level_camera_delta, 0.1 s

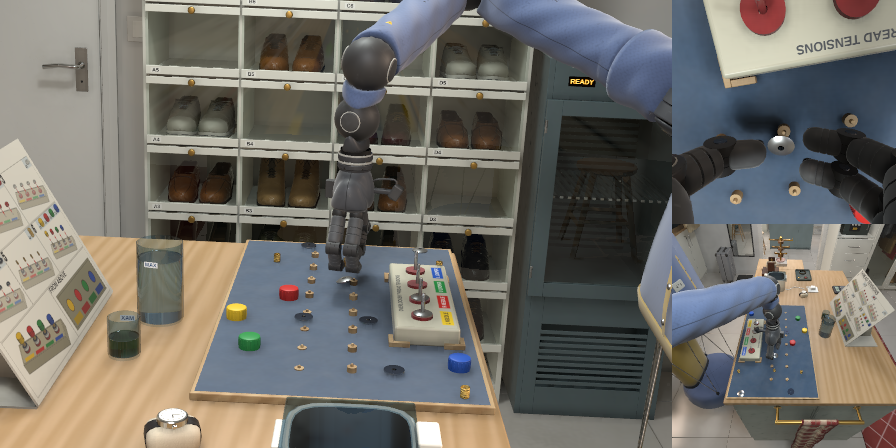R 50 564 1627, 1 100 0, -25 1 -97, 29, tips 0 -27 158, 15 25 160, -15 25 160. Camera 610, 1 29 96, 100 -4 0

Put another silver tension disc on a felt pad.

R494506505500519500501t500500500i500500500m500500500
